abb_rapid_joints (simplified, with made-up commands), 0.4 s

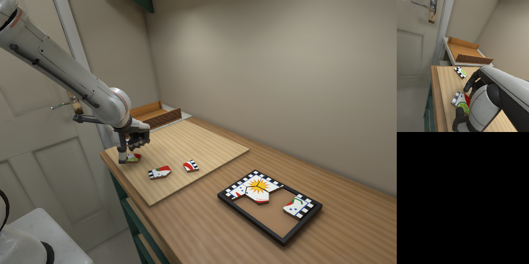R joints -11 6 136 74 25 -99, 494 202 32, -7 15 -99, 83 56 3, 30, tips 23 30 157, 23 102 158, 9 62 105, -14 57 94, -30 56 84. Torso joints 503. Base. Camera 114 -495 455, 68 59 -44, 61 -78 -11
MoveAbsJ [-11.1,5.9,136.0,73.9,25.3,-99.2], v10, fine, tool0;
g_MoveTo 30.2;
Set_thumb [22.9,30.3,157.2];
Set_index [23.0,102.0,158.3];
Set_middle [9.0,61.7,105.4];
Set_ring [-13.8,57.1,93.5];
Set_little [-30.0,55.7,84.3];
Set_torso [503.1];
Set_base [0.0,0.0,0.0];

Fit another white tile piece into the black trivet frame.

MoveAbsJ [-11.0,6.2,135.7,74.3,25.4,-99.7], v10, fine, tool0;
g_MoveTo 30.3;
Set_thumb [22.1,30.2,156.6];
Set_index [22.9,102.1,158.3];
Set_middle [9.1,61.8,104.8];
Set_ring [-13.9,57.0,93.4];
Set_little [-30.3,56.0,84.0];
Set_base [-0.1,-0.1,0.0];
